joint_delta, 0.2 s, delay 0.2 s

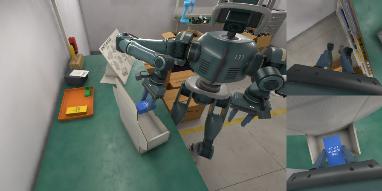R joints 102 58 -92 125 -100 98 -79, 418 -253 169, 28 -20 -94, -58 -81 0, 49. L joints 100 41 -83 124 -76 97 -96, 341 124 184, -1 0 -100, 0 -100 0, 40. Torso joints 333. Base. Camera 846 -71 632, -68 -32 -66, -45 89 3

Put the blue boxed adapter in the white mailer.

R472385453405458447526497 L507499506496511506499500 T493 B500500500
